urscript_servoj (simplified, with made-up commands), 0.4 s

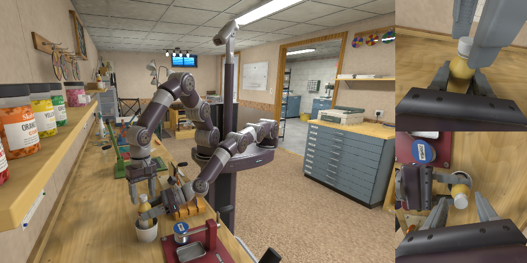R joints 59 29 1 104 0 45 104, 271 -543 170, 0 -2 -100, 30 -95 2, 58. L joints -66 88 -5 42 120 32 47, 271 -544 106, -8 -96 -26, -100 8 0, 46. Torso joints 755. Camera 924 -599 572, -89 37 -25, 38 92 -1
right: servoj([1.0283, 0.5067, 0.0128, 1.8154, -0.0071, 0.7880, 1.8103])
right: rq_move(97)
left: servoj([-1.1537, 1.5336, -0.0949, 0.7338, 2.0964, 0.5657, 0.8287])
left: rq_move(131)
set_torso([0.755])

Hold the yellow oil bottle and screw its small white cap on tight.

right: servoj([1.0566, 0.3792, 0.0659, 1.9704, 0.0907, 0.5204, 2.0200])
left: servoj([-1.1534, 1.5175, -0.0922, 0.7477, 2.0964, 0.5664, 0.8281])
left: rq_move(157)
